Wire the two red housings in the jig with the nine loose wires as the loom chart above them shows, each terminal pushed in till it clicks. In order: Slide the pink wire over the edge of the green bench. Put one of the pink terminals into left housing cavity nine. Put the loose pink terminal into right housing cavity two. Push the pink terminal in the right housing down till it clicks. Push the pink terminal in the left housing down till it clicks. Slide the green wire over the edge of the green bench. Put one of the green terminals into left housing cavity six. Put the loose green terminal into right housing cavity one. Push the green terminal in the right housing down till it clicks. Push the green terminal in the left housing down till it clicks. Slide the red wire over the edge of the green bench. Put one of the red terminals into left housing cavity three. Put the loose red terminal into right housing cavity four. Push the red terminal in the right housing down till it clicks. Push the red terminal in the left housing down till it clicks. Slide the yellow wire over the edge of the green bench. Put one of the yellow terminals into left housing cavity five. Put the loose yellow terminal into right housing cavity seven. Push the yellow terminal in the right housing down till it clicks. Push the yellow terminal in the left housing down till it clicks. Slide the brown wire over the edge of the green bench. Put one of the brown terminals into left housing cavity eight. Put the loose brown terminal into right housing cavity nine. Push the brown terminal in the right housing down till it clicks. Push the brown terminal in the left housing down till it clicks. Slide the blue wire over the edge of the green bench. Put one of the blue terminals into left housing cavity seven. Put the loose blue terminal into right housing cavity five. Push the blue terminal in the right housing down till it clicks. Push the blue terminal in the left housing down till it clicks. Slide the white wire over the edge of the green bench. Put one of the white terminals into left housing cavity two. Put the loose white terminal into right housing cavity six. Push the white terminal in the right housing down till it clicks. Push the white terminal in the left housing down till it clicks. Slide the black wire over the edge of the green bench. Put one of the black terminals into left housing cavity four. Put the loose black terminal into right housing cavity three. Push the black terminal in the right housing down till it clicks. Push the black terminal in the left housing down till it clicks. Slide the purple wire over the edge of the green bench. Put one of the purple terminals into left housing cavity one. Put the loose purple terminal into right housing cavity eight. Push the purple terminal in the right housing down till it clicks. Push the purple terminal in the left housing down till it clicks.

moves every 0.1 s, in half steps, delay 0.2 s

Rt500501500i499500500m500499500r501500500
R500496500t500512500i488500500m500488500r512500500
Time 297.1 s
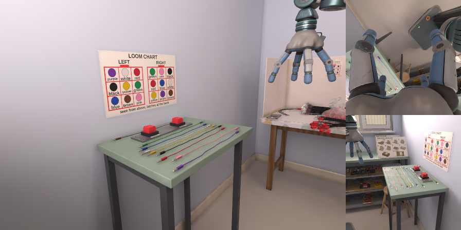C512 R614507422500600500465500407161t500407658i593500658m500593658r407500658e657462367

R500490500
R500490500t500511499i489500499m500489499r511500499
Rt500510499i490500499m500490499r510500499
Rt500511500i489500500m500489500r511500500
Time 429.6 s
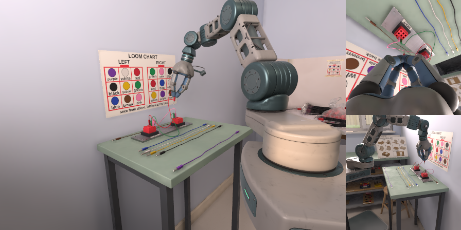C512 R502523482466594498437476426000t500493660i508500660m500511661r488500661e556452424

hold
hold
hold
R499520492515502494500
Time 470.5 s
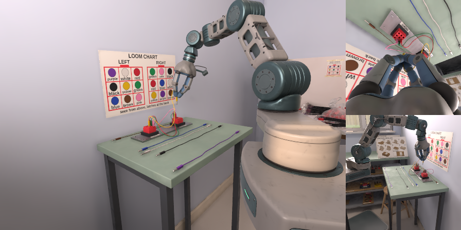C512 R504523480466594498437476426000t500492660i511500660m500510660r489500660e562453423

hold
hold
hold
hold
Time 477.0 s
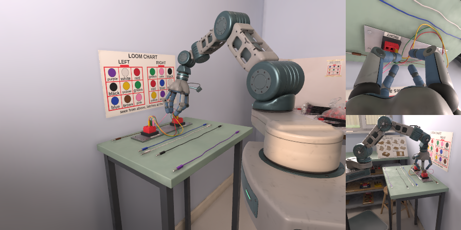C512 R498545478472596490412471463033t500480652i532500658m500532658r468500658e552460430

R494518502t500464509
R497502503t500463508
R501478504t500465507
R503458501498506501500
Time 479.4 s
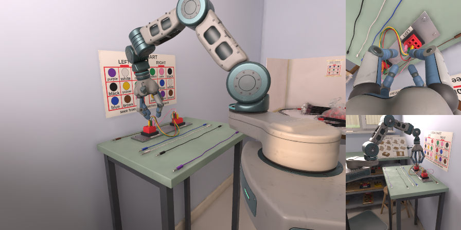C512 R475542454516597518426500567044t500468658i531500657m500532658r468500658e518454404

R499518498
R498526494
R500534494i504500502
R505538496499500498500i508500504e499514509
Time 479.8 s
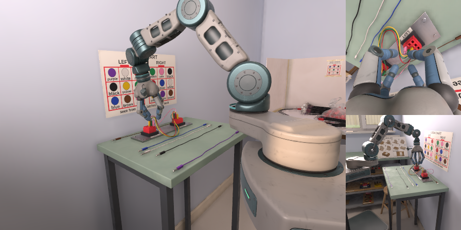C512 R474544453515597518426499567044t500468658i524500653m500532658r468500658e518454404

R510534498i513500507
R513530501i519500510
R510528505i522500511
R505528509i526500512
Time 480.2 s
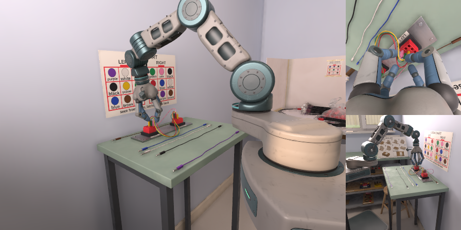C512 R473546452514597518425498567044t500468658i517500649m500532658r468500658e518455405

Ri530500513
R506526511i533500514
R506528511i537500514
R505528509i538500513
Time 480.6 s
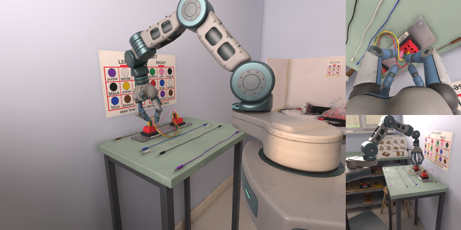C512 R473546452514597518426499567044t500468658i518500650m500532658r468500658e518456405

Ri539500513
R503526508i540500512
R503510508i541500512
R502490506i541500511
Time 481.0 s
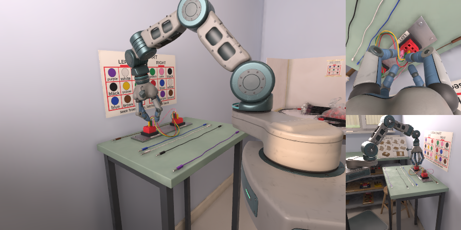C512 R473545452514597517426499567044t500468658i520500652m500532658r468500658e518455405

R498464501i540500508
R488444496503500501500t500505500i506500504m500495500r506500500
R471438498505500519500i478500496
R458456503507500536500t500505500i509500497m500495500
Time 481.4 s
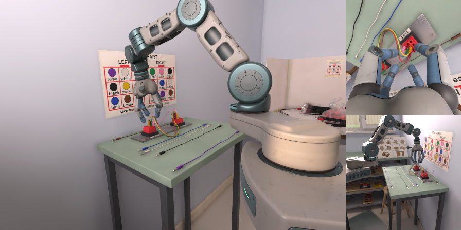C512 R471535452513597518426497567040t500471658i549500663m500530658r471500658e518454403

R447482507509502548500t500505500i520500495m500495500r506500500
R436504505509502554500t500505500i512500496m500495500r506500500
R430518502509500559500t500505500i487500497m500495500r506500500
R436530500506498557500t500505500i496500499m500495500r506500500
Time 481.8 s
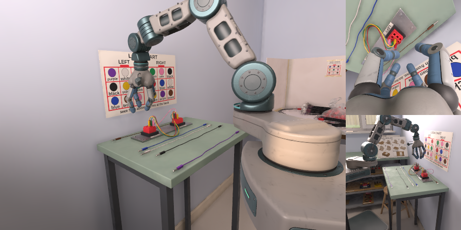C512 R460532454484596525431472567030t500476658i557500659m500524658r477500658e530449403

R451552499504498545500t500505500i494500500m500495500r506500500
R465568498503500531500t500505500i494500500m500495500r506500500
R482564498502500516500t500505500i494500500m500495500r506500500e489524517
R496544500t500505500i494500500m500495500r506500500
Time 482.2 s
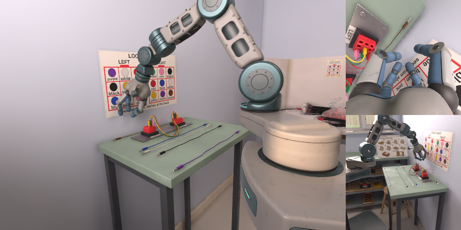C512 R448542454455585528444449565018t500482658i547500658m500519658r483500658e532451405

R503522501t500505500i493500500m500495500r506500500
Rt500506500m500495500r506500500
Rt500506500i493500500m500495500r506500500
Rt500506499i493500499m500494499
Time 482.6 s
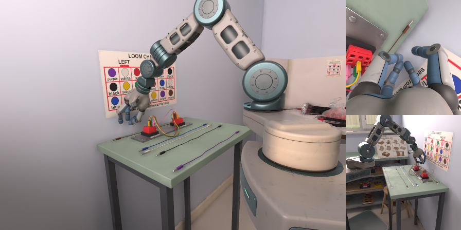C512 R448548454453583529445447565006t500488658i538500658m500513658r489500659e531453407

Rt500506499i493500499m500493499r505500498
Ri494500500m500493499
R498516501i495500500
R496542501i495500500
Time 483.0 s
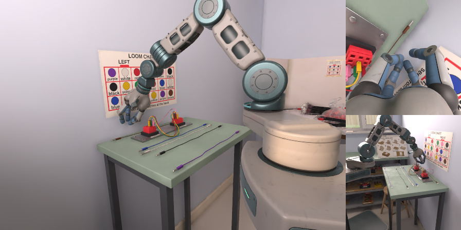C512 R448548454453583529445447565002t500490660i531500657m500511659r489500660e531453407

R494556502t500504498i495500500
R498548501501500502500i495500500r505500498
R500534500i495500500
R502524499i495500500m500496498
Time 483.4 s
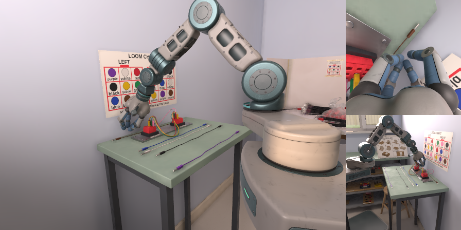C512 R447558454453583529445447564001t500490660i526500658m500510660r489500660e527457409

R493516492t500503498i495500500
R482506481t500505498i495500500m500494498r506500498
R470502464t500507498i495500500m500492498r509500497
R458502449i495500500
